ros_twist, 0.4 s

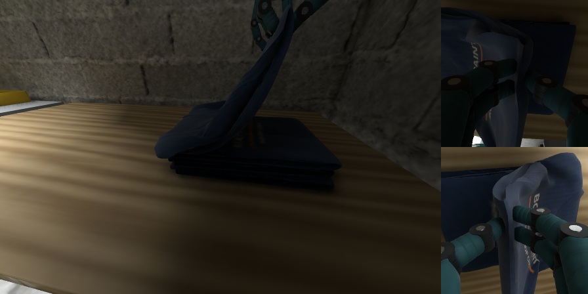R 398 188 253, -12 17 -98, -57 80 21, 4, tips 0 -17 144, 12 5 146, -12 5 147. L 578 307 256, -2 1 -100, 58 -82 -2, 4, tips 0 16 145, 12 -5 146, -12 -4 146. Base. Head 45 28. Camera 168 65 199, 62 62 -47, 71 -71 0

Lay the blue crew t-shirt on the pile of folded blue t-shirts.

right_twist: {linear: {x: 0.028, y: -0.040, z: -0.055}, angular: {x: -0.02, y: -0.02, z: 0.00}}
right_gripper: {position: 0.000}
right_thumb: {thumb_x: 0.000, thumb_y: 0.000, thumb_z: 0.000}
right_index: {index_x: 0.000, index_y: 0.000, index_z: 0.000}
right_middle: {middle_x: 0.000, middle_y: 0.000, middle_z: 0.000}
left_twist: {linear: {x: 0.031, y: -0.045, z: -0.055}, angular: {x: 0.04, y: 0.02, z: 0.00}}
left_gripper: {position: 0.000}
left_thumb: {thumb_x: 0.000, thumb_y: 0.000, thumb_z: 0.000}
left_index: {index_x: 0.000, index_y: 0.000, index_z: 0.000}
left_middle: {middle_x: 0.000, middle_y: 0.000, middle_z: 0.000}
cmd_vel: {linear: {x: 0.000, y: 0.000}, angular: {z: 0.000}}
head: {pan: 0.00, tilt: 0.00}
